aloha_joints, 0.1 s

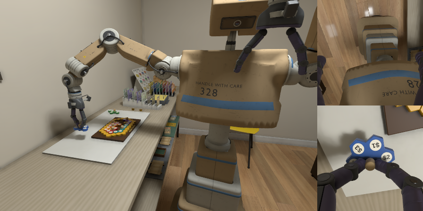R joints -13 120 -37 84 -37 33 13, 222 -686 96, 2 -1 -100, 14 99 -1, 9, tips 0 -13 146, 0 12 146. L joints 170 3 -119 95 -55 76 -84, 270 85 411, 0 0 -100, 0 -100 0, 126, tips 0 75 146, 0 -74 147. Torso joints 469. Base. Camera 771 -41 455, -89 -33 -33, -35 94 0
[2.961, 0.047, -2.079, 1.653, -0.962, 1.321, -1.466, 1.00, 0.000, 0.075, 0.146, 0.000, -0.074, 0.147, -0.224, 2.102, -0.652, 1.470, -0.645, 0.578, 0.223, 0.07, 0.000, -0.013, 0.146, 0.000, 0.012, 0.146, 0.469, 0.000, 0.000, 0.000]

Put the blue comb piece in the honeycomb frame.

[2.961, 0.046, -2.081, 1.651, -0.961, 1.320, -1.468, 1.00, 0.000, 0.075, 0.146, 0.000, -0.074, 0.147, 0.071, 2.164, -0.960, 1.715, -0.603, 0.467, 0.351, 0.00, 0.000, -0.001, 0.141, 0.000, -0.006, 0.138, 0.469, 0.000, 0.000, 0.000]
